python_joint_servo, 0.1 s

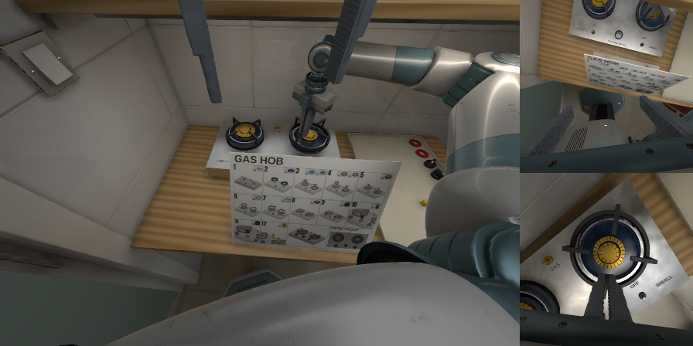R joints 95 54 -93 106 -87 90 -62, 584 -326 146, 0 0 -100, -92 -40 0, 8. L joints 130 2 -69 99 -46 101 -70, 310 -95 495, -1 -1 -100, 0 -100 1, 128. Torso joints 667. Base. Camera 127 -23 584, 57 -16 -80, -27 -96 0
right.servo_j([1.662, 0.948, -1.629, 1.853, -1.518, 1.569, -1.075])
right.gripper.move(0.008)
left.servo_j([2.267, 0.035, -1.197, 1.730, -0.805, 1.760, -1.229])
left.gripper.move(0.128)
torso.move(0.667)
base.move(0.000, 0.000, 0.000)

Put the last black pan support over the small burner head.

right.servo_j([1.645, 0.945, -1.636, 1.859, -1.544, 1.556, -1.066])
right.gripper.move(0.000)
left.servo_j([2.267, 0.035, -1.196, 1.732, -0.805, 1.759, -1.228])
